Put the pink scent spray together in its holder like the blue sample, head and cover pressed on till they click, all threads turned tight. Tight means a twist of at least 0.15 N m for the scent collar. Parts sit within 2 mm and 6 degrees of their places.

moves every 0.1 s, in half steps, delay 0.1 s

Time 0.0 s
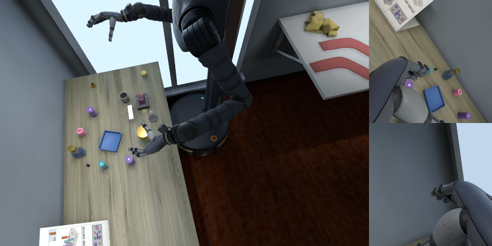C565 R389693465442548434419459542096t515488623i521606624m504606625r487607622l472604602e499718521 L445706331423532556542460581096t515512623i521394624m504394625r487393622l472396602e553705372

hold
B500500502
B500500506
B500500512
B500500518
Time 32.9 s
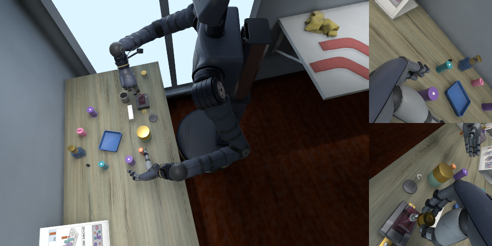C565 R427744414500600500536500407017t515529624i524561625m506562625r490542556l478542551e456719497 L438741314439532572561460569096t515512623i521394624m504394625r487393622l472396602e554740328

hold
R500500500
R500498500499500498500
hold
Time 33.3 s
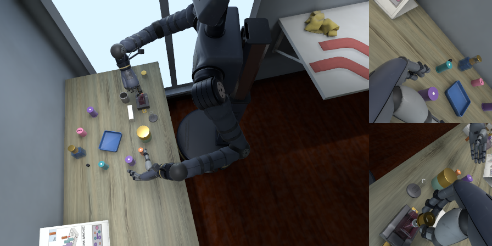C565 R429744413500600500540500409017t515529624i524561625m506562625r490542556l478542551e456720497 L438741314439532572561460569096t515512623i521394624m504394625r487393622l472396602e554740328

R500500500
R500502500
R500506500
R503512501
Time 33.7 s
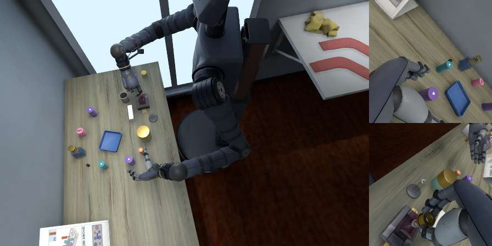C565 R429744413500600500541500409017t515529624i524561625m506562625r490542556l478542551e456720496 L438741314439532572561460569096t515512623i521394624m504394625r487393622l472396602e554740328

R503522501
R500532500
R500536500
R500530500
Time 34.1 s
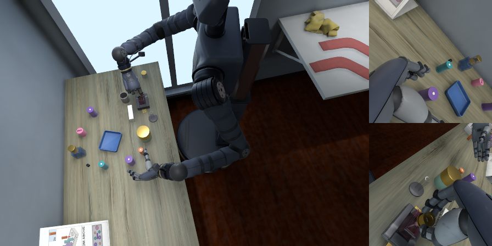C565 R429750413501600500540500409017t515529624i524561625m506562625r490542556l478542551e457722497 L438741314439532572561460569096t515512623i521394624m504394625r487393622l472396602e554740328

R501520502
R500510500501504502500
R500504500501526502500
R500502500500550500500t502515496m500494498r500501500
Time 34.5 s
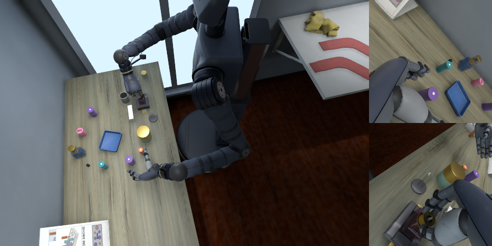C565 R429754413500600500537500407017t515529624i524561625m506562625r490542556l478542551e459724497 L438741314439532572561460569096t515512623i521394624m504394625r487393622l472396602e554740328

R500502500500568500500t502517495m500493497
R498502501500580500500
R498502501500586500500
R498502501500586500500
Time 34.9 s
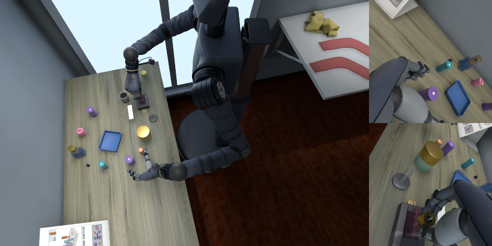C565 R429754413500600500485500401017t515530624i524561625m507562625r490543556l478542551e465728502 L438741314439532572561460569096t515512623i521394624m504394625r487393622l472396602e554740328

R500502500500586500500
R500502500500586500500
R498502501500586500500 L498500501
R499502503501586502500t502513497i498493498m499494498
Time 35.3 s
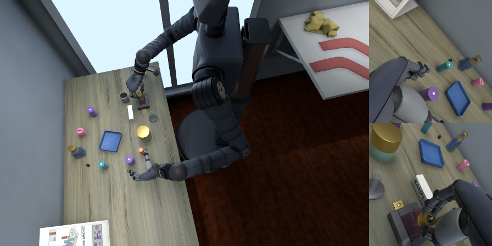C565 R429754413501600500429500429017t514530624i524561625m507562625r490543556l478542551e472735501 L438741314439532572561460569096t515512623i521394624m504394625r487393622l472396602e554740328

R499502503501578502500t501504499i499498499m500498499
R498502501500558500500t500499500i500501500m500501500
R500502500502512499500t500498500i500502500m500502500
R501502502502462499500t500497500i500503500m500503500
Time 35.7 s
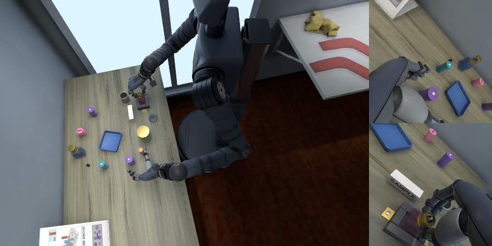C565 R429754413500600499405500470020t514528624i524562625m506563625r490543556l478542551e476741490 L438741314439532572561460569096t515512623i521394624m504394625r487393622l472396602e553740328

R501500502500426500500t500496500i500504500m500504500
R500500500500406500500t500495500i500508500m500506500r500498504l500498503
R500498500498398501500t501497500r500499503l500499503 L502500499
R500498500497396499500r500498506l501498505
